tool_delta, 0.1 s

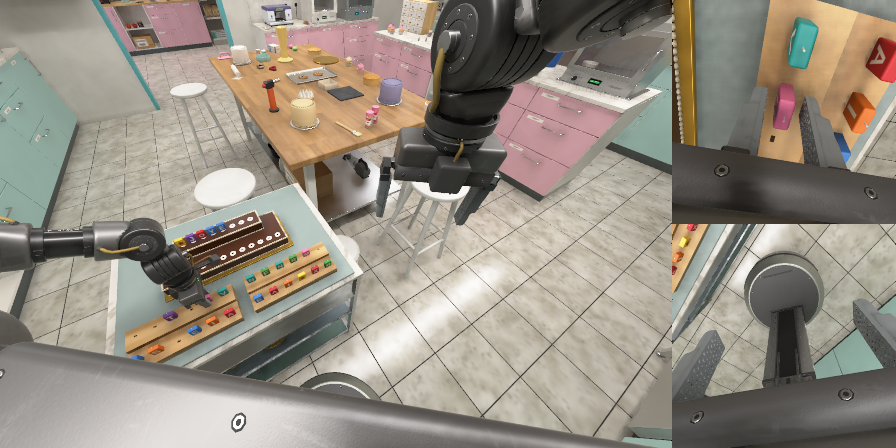R 129 251 235, 0 100 0, 99 0 -13, 110. L -401 675 267, 0 100 -1, 50 0 -86, 29. Camera 750, 0 77 64, 100 0 0

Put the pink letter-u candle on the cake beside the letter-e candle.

R500500500500500500500 L500500500500500500471
